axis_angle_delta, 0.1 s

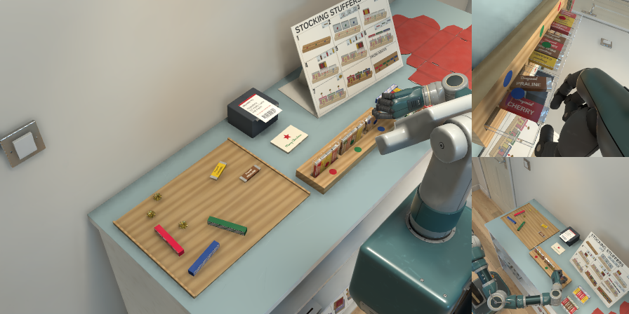R 453 -559 95, 91 0 -41, 0 100 -1, 13, tips 17 27 107, 18 66 108, 7 44 65, -10 42 57, -21 41 52. Base. Camera -89 588 1149, 48 -49 -73, -72 -69 -2

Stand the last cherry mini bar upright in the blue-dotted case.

gripper: 1.7; thumb: 0.0 -0.3 0.0; index: -0.1 0.4 0.0; middle: 0.0 0.0 0.2; ring: 0.0 -0.1 0.2; little: 0.0 -0.1 0.1
base: 0.0 0.0 0.0
